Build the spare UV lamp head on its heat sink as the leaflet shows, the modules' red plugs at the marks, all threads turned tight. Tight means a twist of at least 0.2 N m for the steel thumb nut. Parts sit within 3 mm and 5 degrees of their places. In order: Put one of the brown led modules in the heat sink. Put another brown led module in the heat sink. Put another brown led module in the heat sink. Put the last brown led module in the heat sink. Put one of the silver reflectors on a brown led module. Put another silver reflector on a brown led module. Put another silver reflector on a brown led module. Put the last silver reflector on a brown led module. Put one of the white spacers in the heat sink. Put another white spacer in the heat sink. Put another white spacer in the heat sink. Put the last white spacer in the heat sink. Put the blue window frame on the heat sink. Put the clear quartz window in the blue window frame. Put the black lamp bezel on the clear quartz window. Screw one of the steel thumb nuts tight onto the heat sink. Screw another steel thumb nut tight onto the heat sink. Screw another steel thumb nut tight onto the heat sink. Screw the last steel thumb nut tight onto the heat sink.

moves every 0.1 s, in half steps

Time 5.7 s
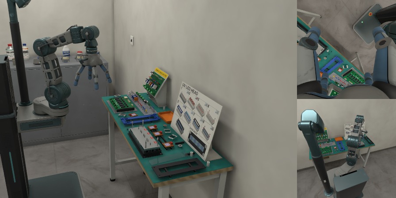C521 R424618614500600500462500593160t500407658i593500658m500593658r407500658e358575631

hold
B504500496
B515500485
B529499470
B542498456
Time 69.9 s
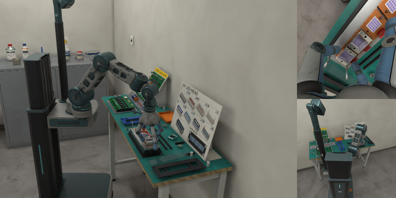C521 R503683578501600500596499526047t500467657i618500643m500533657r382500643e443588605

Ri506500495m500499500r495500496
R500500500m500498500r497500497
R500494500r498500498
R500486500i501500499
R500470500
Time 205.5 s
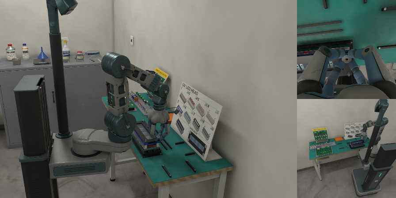C521 R514677572500600500441500419017t500482657i518500656m500519657r482500657e465574535

R500498500500540500500
R502498498500520498500e488502514
R502498500500516498500t500515493i479499488m500478488r522499488e479502525
R502498500498518500500i479499488m500478487r522499488e476502531
R502498500500516500500t500517491i476499486m500475485r525499486e477504529
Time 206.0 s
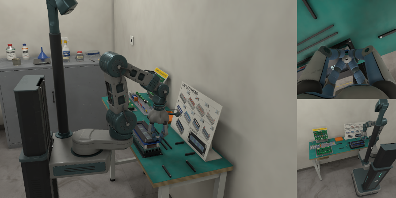C521 R514677572500600500423500437018t500482657i519500656m500519657r482500657e462574540

R500498500500516498500t500519489i473499483m500472482r528499483e477504529
R500498498500516498500t500520489i472499482m500471481r529499482e479502529
R502498500498516500500i472499482r529499482e484502532
R502496500498516500500t500518491i475499485m500474484r527499485e486502534
R504496500498518500500t500520489i472499482m500471481r529499482e486502534
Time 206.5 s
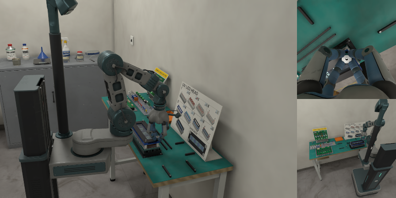C521 R514677572499600500414500449017t500482657i518500656m500519657r482500657e457575548

R504496500500518500500i472499482r529499482e486500536
R504496500500516498500i472499482r529499482e481500557
R500498500500516498500i472499482r529499482e475498578
R498498498e481500559
R498498498498504498500
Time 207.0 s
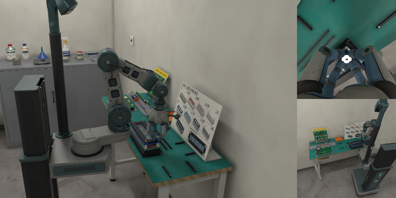C521 R514677572500600501408500461017t500482657i519500656m500519657r482500657e453575562

hold
Rt500518491i475499485m499474484r526499485
Rt500520489i472499482m499471481r529499482
R500498498500498500500t500511494i484499491m500483491r517499491
R500498498500492500500t500501499i498500499m500498499r502500499
R500498498498468500500t500498500i502500500m500502500r498500500e498498514
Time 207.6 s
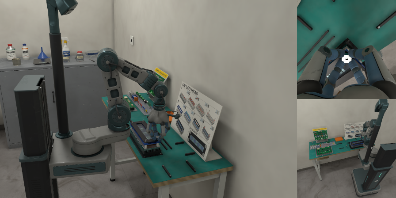C521 R514677572500600501409500459019t500481657i519500657m500519657r481500657e453575562

R500498498498426500500t500496500i504500500m500504500r496500500e498498531
R498500500498392500500i504500500e497498527
R498500500498380500500m500503500
R500500498500380500500t500499500i500500499m500501500r499500500
R500500498500380500500t500498500i500500501r498500500
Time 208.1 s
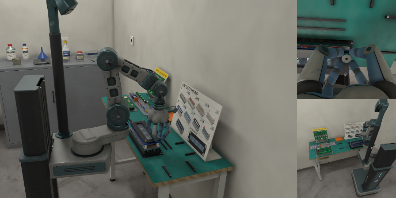C521 R514677572500600500475500403027t500477657i523500656m500524657r477500657e452575564

R500500500500380500500i501500501
R500500500500380500500m500501500e504500483
R500500500500380500500e502500498
R500500500500380500500i501500500e500500502
R500500500498380500500e500500500
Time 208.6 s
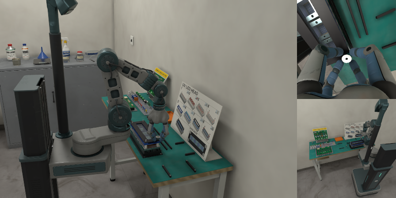C521 R514677572500600500575500433030t500476657i524500657m500524657r476500657e453575561

R500500500498380500500e502500500
R500498502500380500500e502500502
R500500500500380500500e502500502
R500500500498380500500e502500502
R500500500498380500500e502500500
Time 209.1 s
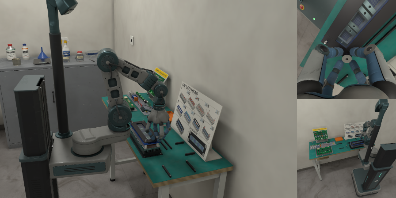C521 R514677572500600500593500536030t500476657i525500657m500524657r476500657e453575561

R500500500500380500500e500500500
R500500498500382500500e500500502
R500500500498382500500e500500502
R500498502498380500500e500500500
R500500500500380500500e500500500
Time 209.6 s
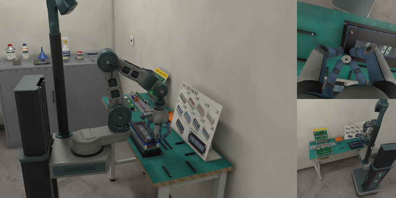C521 R514677572500600500511500599030t500476657i525500657m500524657r476500657e453575561

R500500498500380500500e500500500
R500500500498380500500e500500500
R500500502498380500500e498500500
R500500500500380500500e498500502
R500500500500380500500e498500500
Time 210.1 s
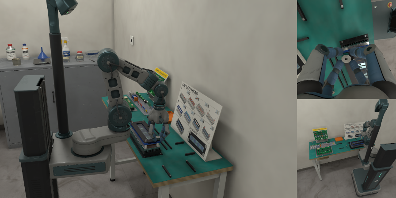C521 R514677572500600500416500555030t500476657i525500657m500524657r476500657e453575561

R500500500500400500500e498500500
R500500500500440500500
R500500500500472500500
R500500498500484498500e496498502
R500500498500486498500
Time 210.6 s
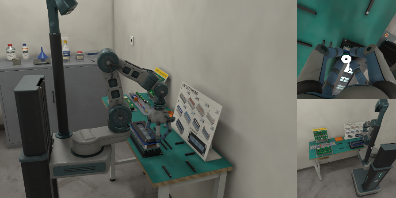C521 R514677572500600500400500505030t500476657i525500657m500524657r476500657e453575560

R500498500500486500500
R500500500500486500500
R502500500500486500500
R502498502500486502500e506502483
R504498501500486502500e514502464
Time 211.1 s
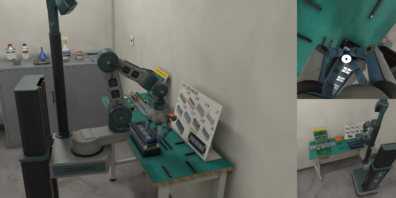C521 R514677572500600500400500492030t500476657i525500657m500524657r476500657e454575559

R504500500500484500500e522500437
R498502498500484500500e528498418
R494502499502486500500e520498435
R496500500502486500500
R498500502502484500500
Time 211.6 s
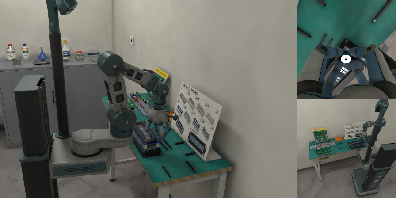C521 R514677572500600500402500478030t500476657i525500657m500525657r476500657e458575544

R500500500500484500500
R500500498500488500500
hold
hold
hold
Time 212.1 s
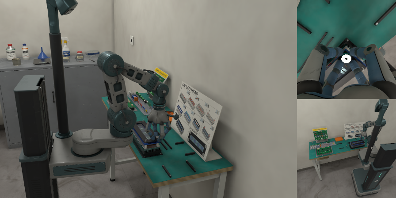C521 R514677572500600500405500470030t500476657i525500657m500525657r476500657e459575544

Rt500504500i495500500m500496500r504500500e505500491
R500500500500506500500
R500500500500518500500t500505500r504500500e507498491
R500498500500536500500t500499500i495500500m500496500r504500500e508498487
R500500500500570500500t500499500i499500500m500496500r499500500e515498478
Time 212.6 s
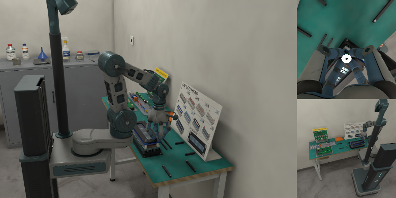C521 R514677572500600500401500483023t500479658i521500658m500521657r479500658e460574541

R500500498502600500500t500505498i493500497m500495498r506500498e521498473
R502500500502614500500t500514494i482500491m500484492r518500491e522496469
R500500500502618502500t500520490i472500483m500474484r528500483e525496471
R500500500502618502500t500519489i471500481m500472481r530500481e525498473
R500498500500618500500m500472482r529500482e516498482
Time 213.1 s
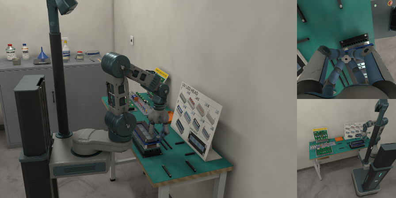C521 R514677572500600500432500573017t500482656i518500657m500518656r481500657e466574534

R500498500500620500500i472500482e507500491
R500498500500620500500t500518490
R500498500502618500500m500473483e500500498
R500498500502618500500
R500498500502618500500e500500500
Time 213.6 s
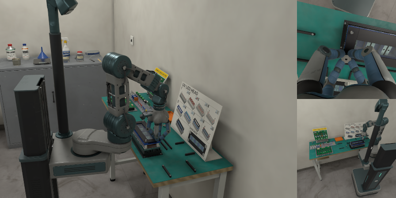C521 R514677572501600500533500594017t500482656i518500657m500518656r481500657e466574533

R500498500500618502500
R500498498500618502500e502500498
R500498498500618500500
R500498498502618500500e498500496
R500498500502618500500e501500494
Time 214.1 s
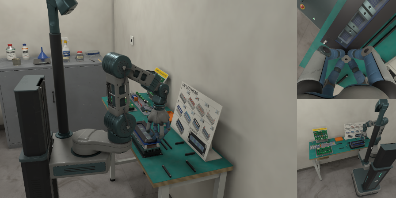C521 R514677572500600500599500516017t500482656i518500657m500518656r481500657e466574534

R500498498500618500500
R498498498500618500500e498500498
R498498500500620500500
R498498498502618500500e498500498
R498498500500618500500i472501482r529501482e500500496
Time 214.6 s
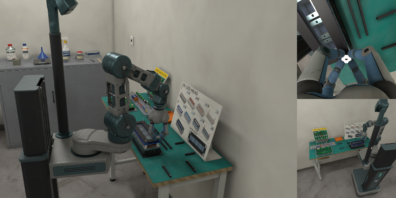C521 R514677572500600500560500420017t500482656i518500657m500518656r481500657e466574534

R498498500500618500500i472501482r528501481
R498498500500618500500i472501482r528501482e498500496
R498498500502618500500i472501482r529501482
R498496500502618500500i472502482r528501482
R498496500500612500500i472502482r528502482
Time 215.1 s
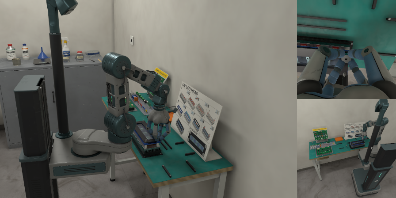C521 R514677572500600500458500409017t500482656i518500657m500518656r482500656e466574534

R498496500500576500500i472502482r528502482
R500496500500540500500i472502482r528502482
R500496500500520500500i472502482r528502482e490500515
R500496500500516498500t500516492i475502485m500476485r525502485e479502525
R500496502500516498500t500512494i481502489m500481489r520502488e475504529
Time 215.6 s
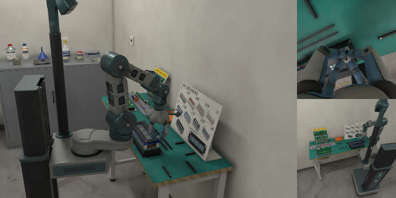C521 R514677572500600500425500434017t500482656i518500657m500518656r481500656e463574538

R500496502500516500500i481502489r520502489e479504529
R500498500498516500500t500514493i478502487m500478487r523502486e482504530
R500498500498516500500t500516491i475502484m500475485r526502484e482502530
R500496502500516500500t500518490i472502482m500473483r529502482e484502530
R502496502500516500500t500513493i479502488m500480488r522502487e484502532
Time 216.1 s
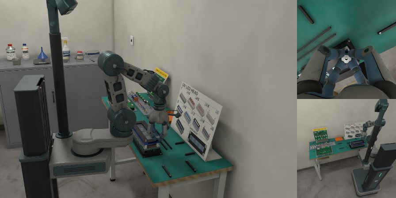C521 R514677572500600500416500446017t500482656i518500657m500518656r481500656e458575546

R502496502500516500500t500514493i478502487m500478487r523502486e486502534
R502496502498518500500t500516492i475502485m500475485r526502484e486500536
R504496501500518500500t500518490i472503482m500472482r529502482e481498559
R500496500500516498500i472503482r529503481e475498578
Ri472503482r529503481e479498557
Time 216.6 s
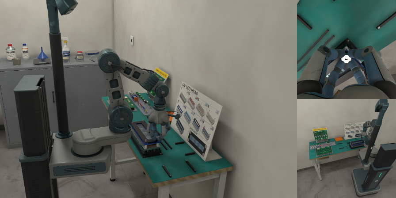C521 R514677572499600500408500460017t500482656i518500657m500518656r481500656e454575559

Ri472503482r529503481
R500496500500500500500i472503482r528503482
Rt500513493i479503488m500479488r522503487
Rt500512494i481503489m500481489r520503488
Ri481503489r520503488
Ri480503489r521503488
R498494500i480503489r521503488
Ri480503489r521503488
Rt500513494i479503488m500479488r522503488
Rt500515492i476503486m500476486r525503485
Rt500517491i473503484m500474484r528503483
Rt500518490i472503482m500473482r529503482
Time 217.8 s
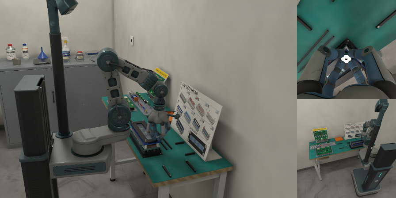C521 R514677572500600500408500461017t500481656i518500657m500518656r481500656e453575562

R498494500500498500500t500510495i484502491m500484491r517502491
R500494500500492500500t500501499i499500499m500499499r501500499
R500494500500468500500t500498500i502500500m500502500r498500500e496500515
R500496500500426500500t500496500i504500500m500504500r496500500e494498531
R498498500500394500500e495498527
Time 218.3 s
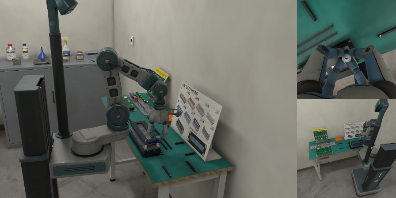C521 R514676572500600500428500430025t500478657i522500657m500522657r478500657e452574565

R500500500498382500500
R500500498498380500500
R500500498500380500500t500499500i502500500m500501500r499500500
R500500500500380500500m500502500r498500500
R500500500500380500500t500498501m500502501e501502478
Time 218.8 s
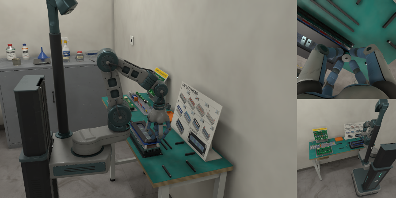C521 R514676572500600500529500404029t500476657i524500657m500524657r476500657e453575561

R500500500500380500500m500502501r499500501e501500490
R500500500500380500500r499500501e500500498
R500500500500380500500i501500500e500500500
R500500500498382500500e500500502
R500498500498382500500e502500502
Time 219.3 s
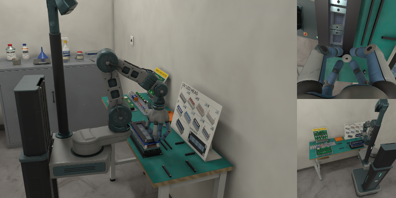C521 R514677572501600500598499482031t500475658i525500657m500525657r475500658e452575560

R500498500500380500500e502500500
R500500500500380502500e502500500
R500500500498380500500e502500502
R500500500498380500500e500500502
R500500500500380500500e500500500
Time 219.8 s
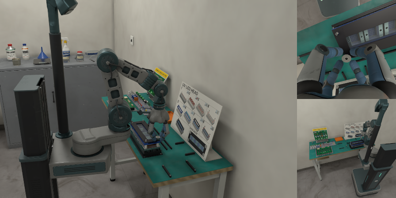C521 R514676572500600500561500579031t500475658i525500657m500525657r475500658e453575560

R500500500500380500500e500500500
R500500500500380500500e500500500
R500500500498380500500e500500502
R500500500498380500500e498500502
R500500500500380500500e498500500
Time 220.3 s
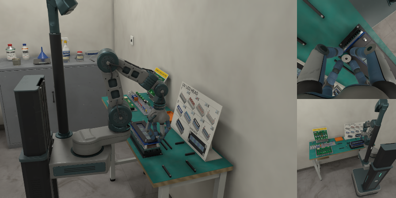C521 R514676572500600500457500590031t500475658i525500657m500525657r475500658e453575560

R500500500500380500500e498500500
R500500498500380498500e498498500
R500500500500380498500e498498500
R500500500500400500500e500500500
R500500500500440500500
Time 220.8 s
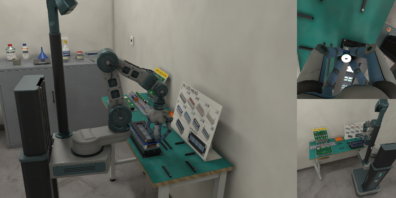C521 R514677572500600500401500514031t500475658i525500657m500525657r475500658e453575560

R500498500500470500500
R500498500500484500500e498500502
R500500500500486500500
R500500500500486500500
R500500498500484500500
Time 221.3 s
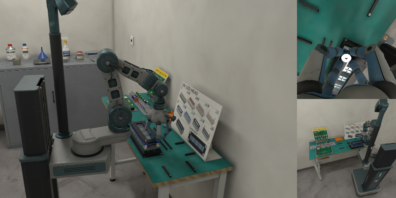C521 R514676572500600500400500497031t500475658i525500657m500525657r475500658e453575559

R502500500500484500500
R502500502500486500500e506498485
R504500501500486500500e515498460
R502500500500484500500e525500428
R498500498500484500500e525500424
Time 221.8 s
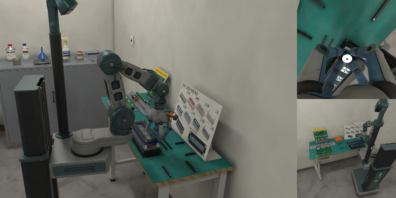C521 R514676572500600500401500483031t500475658i525500657m500525657r475500658e456575551

R496500499500486500500
R496500500502486500500
R498500502502484500500e504500487
R500500498500484500500
hold
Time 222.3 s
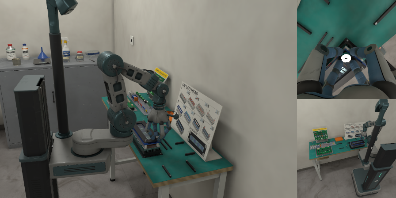C521 R514676572500600500405500470031t500475658i525500657m500525657r475500658e458575544

hold
hold
hold
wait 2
R500502500
hold
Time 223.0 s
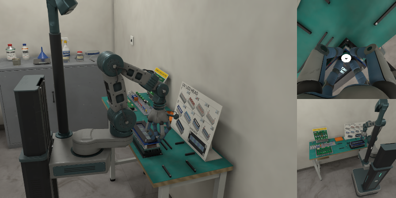C521 R514677572500600500405500470031t500475658i525500657m500525657r475500658e458575544

R500502500
hold
hold
Rt500505500i496500500m500496500r505500500e505500493
R500500500500506500500m500495500
R500500500500518500500t500505500i496500500m500495500r506500500e507500491
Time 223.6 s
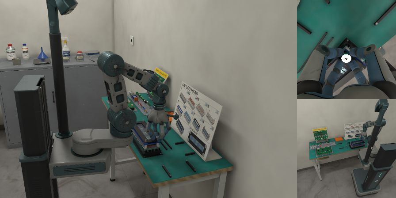C521 R514677572500600500404500472025t500478658i523500657m500522657r478500658e459575543

R500500500500536500500t500505500i496500500m500495500r506500500e508498487
R500500500500570500500t500500499i496500500m500495500r506500500e513498478
R500500500502600500500t500505498i495500498m500494497r506500497e521498471
R500502498502614500500t500513493i484500491m500483490r517500490e524496469
R500502498502618502500t500520489i473500483m500473483r527500482e525496471
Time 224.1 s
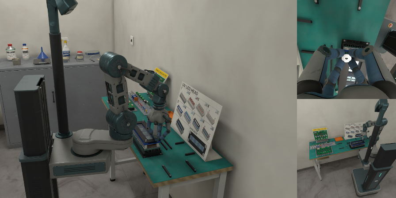C521 R514677572501600500408501538019t500481657i520500657m500519657r481500658e463574537

R500500500500618502500t500521488i472500482m500471481r530500480e525498473
R498498500500618502500t500520489e519498477
R498498500500618500500i473500483r529500481
R498498500502618500500m500472482e501498496
R498498500502620500500
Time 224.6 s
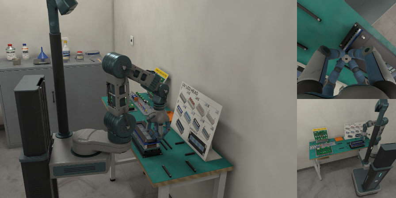C521 R514677572500600500490500600017t500481657i519500656m500518657r482500657e466573533

R498498500502618500500e500500498
R498498500500618502500e504502498
R498498500500618502500
R498498500500618500500e502500498
R498498500500618500500
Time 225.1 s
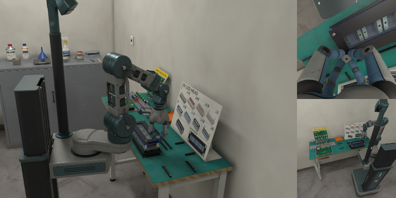C521 R514677572500600499583500555017t500482657i519500656m500518657r482500657e467574533

R498498500502618500500e500500496
R498498502502618500500
R498498502502618500500e498500498
R498498502502618500500
R498498502502618500500e498500500
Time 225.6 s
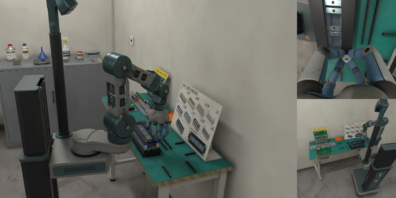C521 R514677572500600500588500453017t500481657i519500656m500518656r482500657e466574533

R498498502500618500500e501500496
R500498502500618500500
R500498502502618500500e498500498
R500498502502618498500
R500498502500618498500
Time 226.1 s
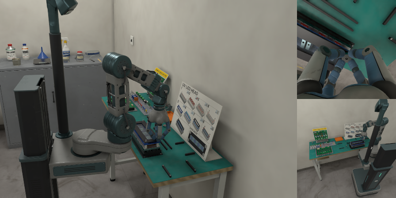C521 R514677572500600500500500400017t500481657i519500656m500518657r483500657e466574534

R500498502500618500500e493500505
R500498502500612500500
R500498500500576498500
R500498500500538498500
R502498500500518498500e487502512
